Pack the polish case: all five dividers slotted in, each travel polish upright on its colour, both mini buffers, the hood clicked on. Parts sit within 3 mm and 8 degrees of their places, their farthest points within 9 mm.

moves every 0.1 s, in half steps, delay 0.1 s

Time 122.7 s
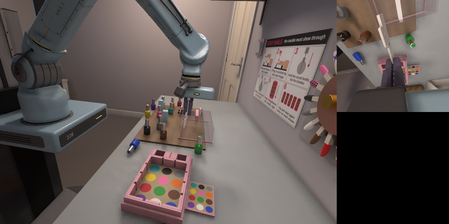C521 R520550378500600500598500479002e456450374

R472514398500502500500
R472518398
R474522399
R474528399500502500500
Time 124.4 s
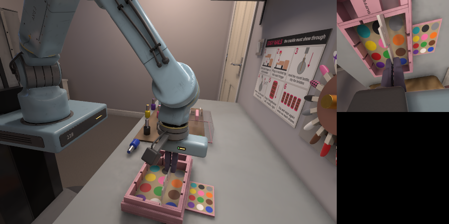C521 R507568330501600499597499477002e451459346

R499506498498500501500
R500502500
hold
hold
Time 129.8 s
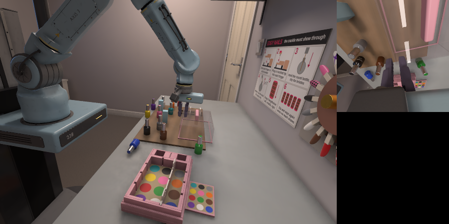C521 R519561406500600499598500480012e463454389

R516502603500498500500
R519500605500498500500
R518500603500498500500
R517500605
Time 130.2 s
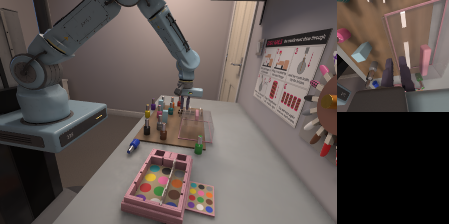C521 R522561429500600500598500482012e467458402

R517502607500498500500
R518502603
R517504599
R513518586
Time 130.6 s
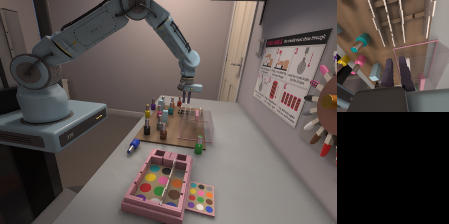C521 R526561452500600500599500484012e470465416

R510534566
R506536538
R502528516
R501516504
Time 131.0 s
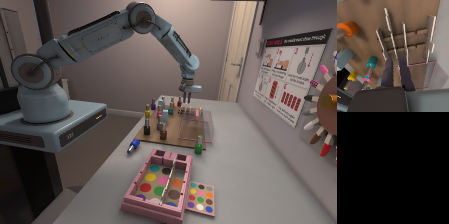C521 R528567467500600500599500484012e472474426

hold
R500500500500498500500
hold
hold
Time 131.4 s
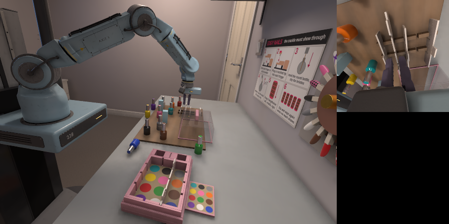C521 R529569467500600500599500484012e473475426

R500512500
R501522502500502500500
R501532502
R502534501
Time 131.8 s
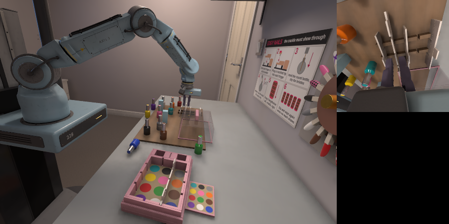C521 R529571467500600500599500484012e474477427

R504532499
R506524498
R504512499
hold
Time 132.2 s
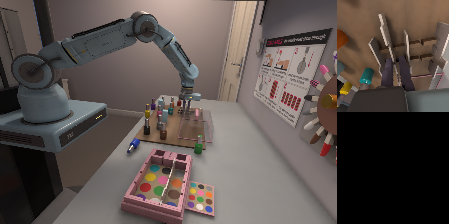C521 R530578467500600500599500483012e476481427

hold
R500500500500500500488
hold
hold
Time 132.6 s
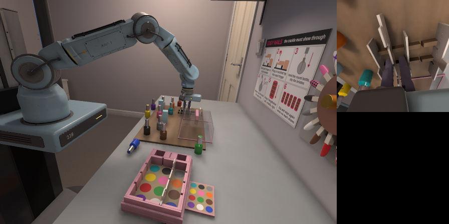C521 R530578467500600500599500483010e476482427

hold
hold
hold
R500486500
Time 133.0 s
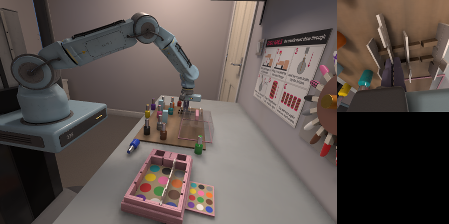C521 R530578467500600500599500483002e476482427

R500470500
R499446498
R498428492
R495414481
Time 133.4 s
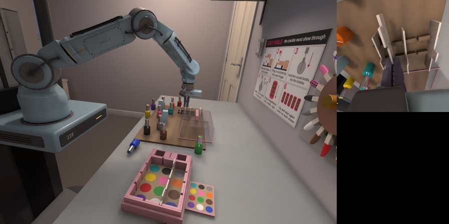C521 R530570467500600500599500483002e474478427

R492414465
R489438447
R483468430
R480490412500502500500
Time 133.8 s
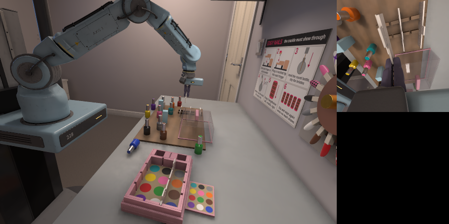C521 R527555458500600500599500484002e469465420

R477498401
R476500397
R475500395500502500500
R475500395
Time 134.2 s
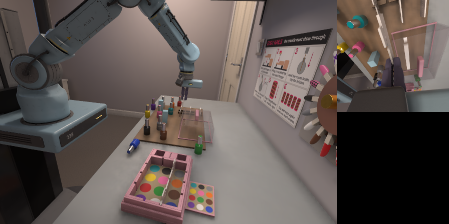C521 R522554436501600500598499483002e465456407

R477498394
R476498397501502502500
R476500397
R476500397500502500500
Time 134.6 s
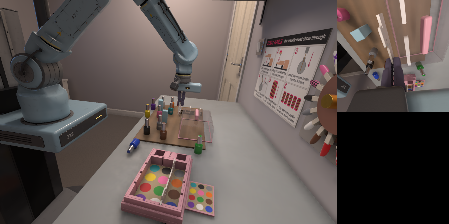C521 R517554413500600500598500481002e460450394

R476500397
R476498397500502500500
R475500395
R475500395500502500500
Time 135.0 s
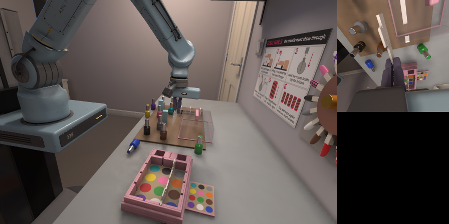C521 R511554390500600500598500480002e455447381

R476500397
R477500396500502500500
R476500397500502500500
R476504397
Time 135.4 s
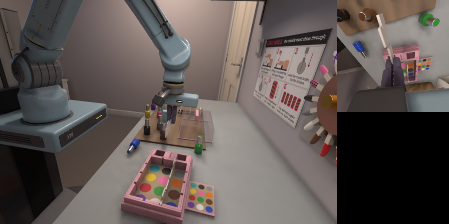C521 R506554367501600500598499478002e449445369

R476508397500502500500
R478518398
R477526403
R480540414
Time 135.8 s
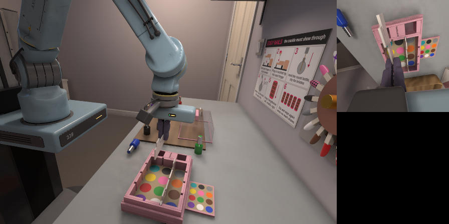C521 R501557345501600500597499477002e445447357

R483550432
R490546457
R495532481
R499516496
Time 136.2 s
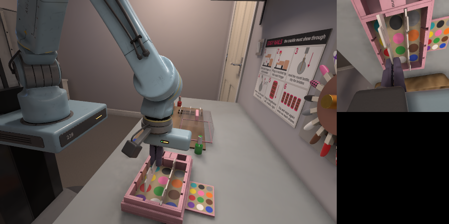C521 R498566332501600500597499477002e446454347

hold
hold
R500498500500502500500
R500500500
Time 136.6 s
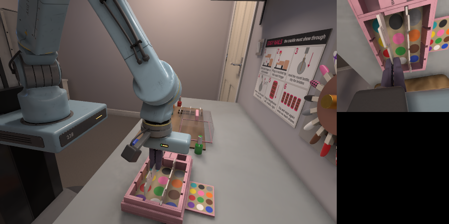C521 R498567332501600500597499477002e447455347

hold
hold
hold
R500502500496500501500
R498506501494500502500
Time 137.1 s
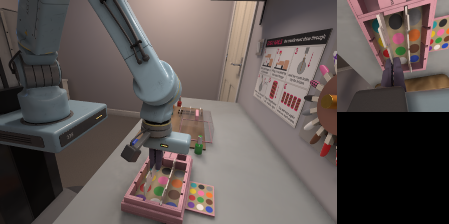C521 R498568332501600500597499476002e447455347

R498508499494500500500
R497508497494500500500
R500508500
R501510504498500501500
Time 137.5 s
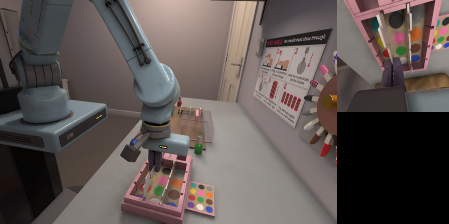C521 R497569332500600495597499477002e448455349

R501512504
R501512504
R501514502502500499500
R500518500504500499500
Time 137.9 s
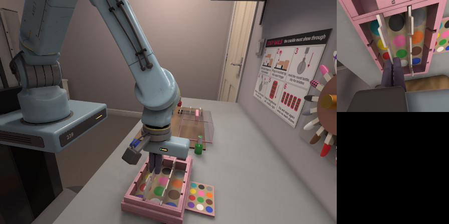C521 R497572332500600495597499477002e450456349

R499526498504500499500
R499534498504500501500
R500532500
R500526500
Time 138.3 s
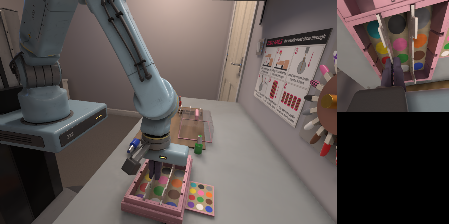C521 R497577332500600498597499477002e451459346

R500510500
R500502500
R500500500
hold
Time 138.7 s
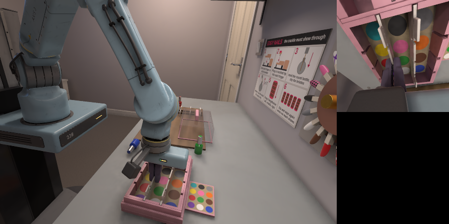C521 R497578332500600498597499477002e452461346

hold
R500500500500500500510
R500500500500500500506
hold
hold
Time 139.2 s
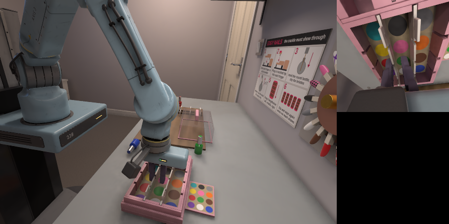C521 R497578332500600498597499477014e452461346

hold
hold
R498486499
R497470503
R504452524
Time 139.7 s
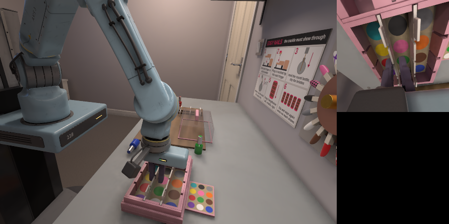C521 R497577332500600498597499477012e451460346

R517442547
R528444571500498500500
R535454588
R540466599
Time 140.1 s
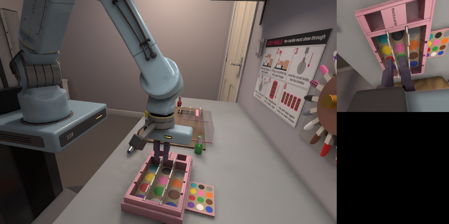C521 R500565341501600498597499477012e449452353

R541472605
R541478603500498500500
R541484603
R541488605
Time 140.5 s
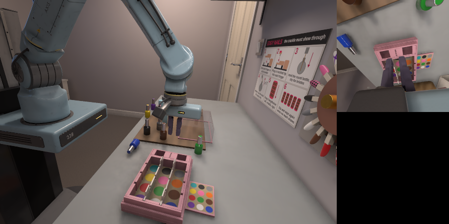C521 R509559364501600498598499478012e453449366

R541490605500498500500
R541494603
R541496603502498499500
R541498605
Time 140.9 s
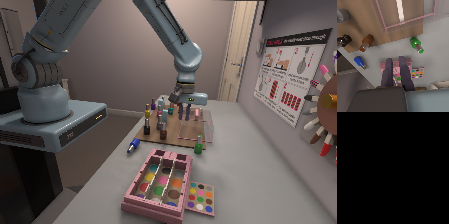C521 R518556387501600498598499479012e459451379

R541500605500498500500
R541502605501496502500
R543502604
R541500603
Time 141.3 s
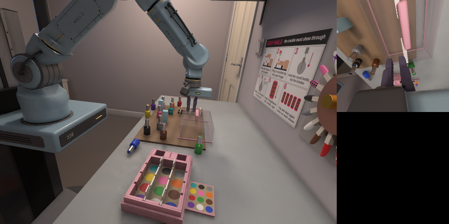C521 R527556410500600499598500481012e465456391

R542500607499498498500
R542502607
R542506607500498500500
R541514605
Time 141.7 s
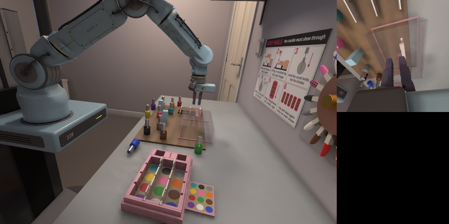C521 R537556433500600499598500482012e472465405

R540524601
R535538590
R530546577
R520544549
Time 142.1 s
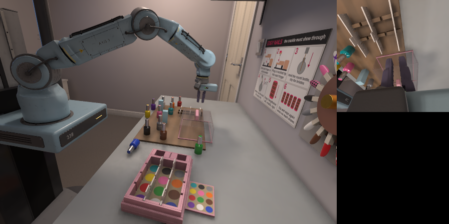C521 R545561455500600499598500483012e478481420

R510536522502498499500
R504518505
hold
hold
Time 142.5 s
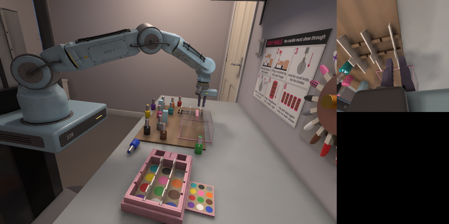C521 R548569461500600500599500483012e480491425

hold
R501510498
R501520498498500499500
R501528498
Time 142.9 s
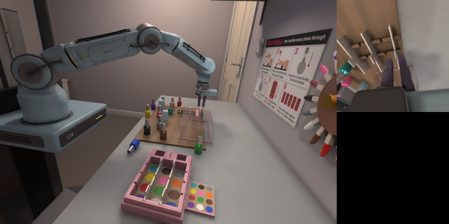C521 R548569461500600500599500484012e481491425

R504530499
R504528499
R504522499
R502512499
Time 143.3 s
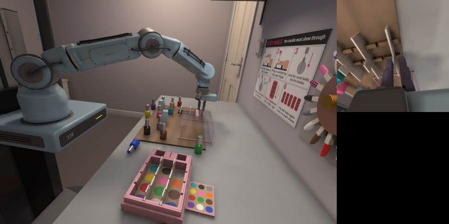C521 R549576461500600499599500483012e482495426

hold
hold
R500500500500500500488
R500500500
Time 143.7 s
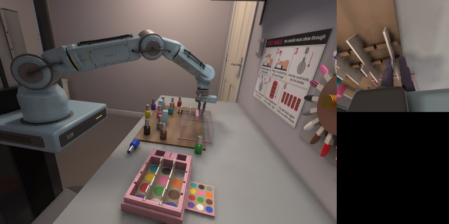C521 R549577461500600499599499483012e482496426

hold
hold
hold
hold
R500486500
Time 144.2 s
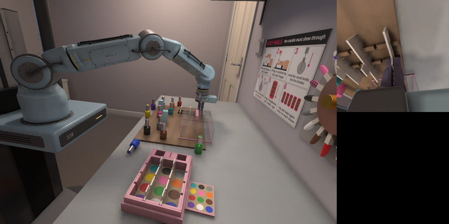C521 R549577461500600499599500483002e482496426

R500468500
R499442496
R497422488500502500500
R490410470500506500500
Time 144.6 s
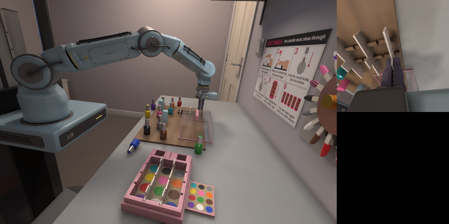C521 R549570461500600499599499483002e481492426

R482414451500508500500
R476438430501514502500
R471468419501518502500
R469488409500524500500
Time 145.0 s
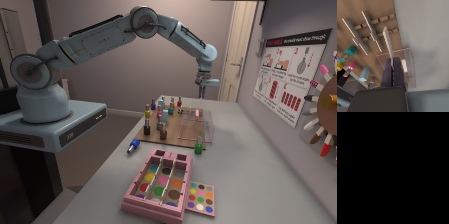C521 R545553451501600499597499477002e476476418

R468494405500528500500
R468498407500530500500
R469500409500532500500
R467500412500532500500
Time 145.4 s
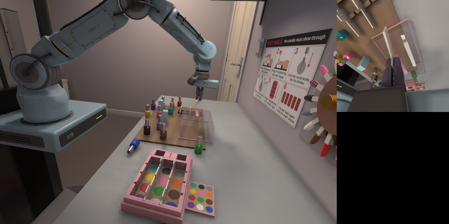C521 R539552430500600500591499458002e470463406

R470500413500532500500
R473500416500532500500
R473498418500534500500
R471500419500534500500
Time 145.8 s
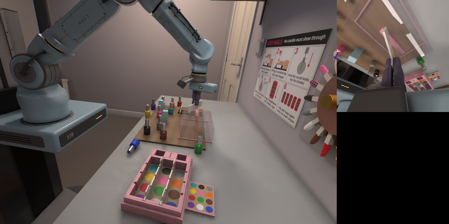C521 R532552412501600500578499437002e465456397

R472500421500534500500
R472500423501534502500
R472498423500534500500
R472500421500534500500
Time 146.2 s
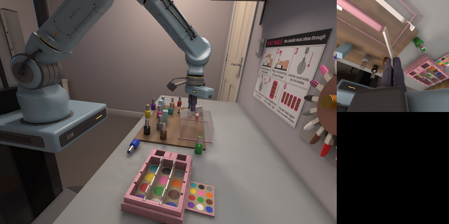C521 R526552394500600500559500419002e461452389

R472500423498534501500
R474500420498534501500
R474498420500534500500
R471500419500534500500
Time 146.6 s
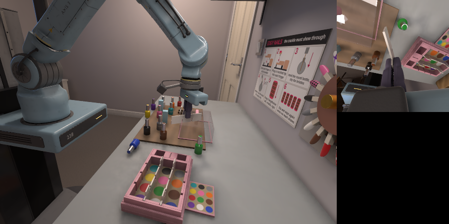C521 R519552377500600500535499406002e457449383

R471500417500532500500
R470502415500532500500
R470504413500532500500
R469508411500530500500
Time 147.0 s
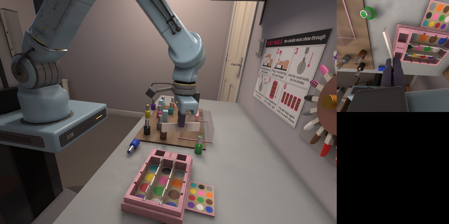C521 R513552358501600500511500401002e454447375

R469514409500530500500
R468522405500528500500
R468528407500524500500
R470540413500518500500
